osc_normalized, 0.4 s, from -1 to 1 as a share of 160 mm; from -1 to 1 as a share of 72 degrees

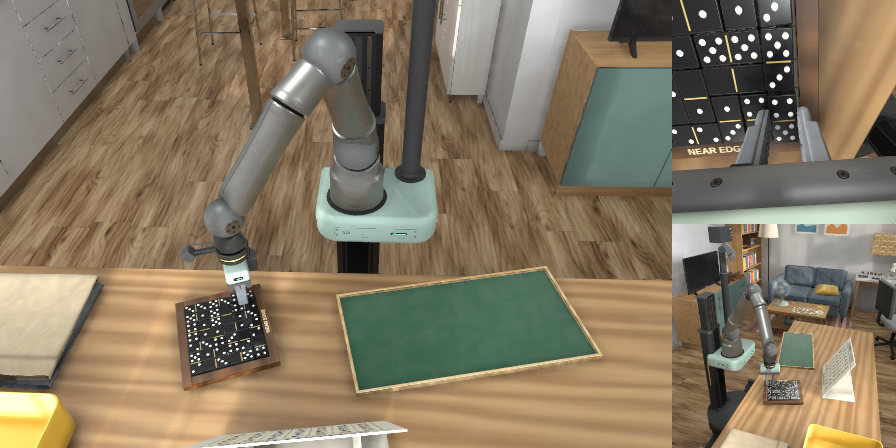R 418 -240 38, 0 0 -100, -94 -35 0, 24. Base. Camera 1161 41 912, -75 -7 -66, -7 100 -3

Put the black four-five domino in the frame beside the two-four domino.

[0.000, 0.000, 0.000, 0.000, 0.000, 0.000, -0.23, 0.000, 0.000, 0.000]
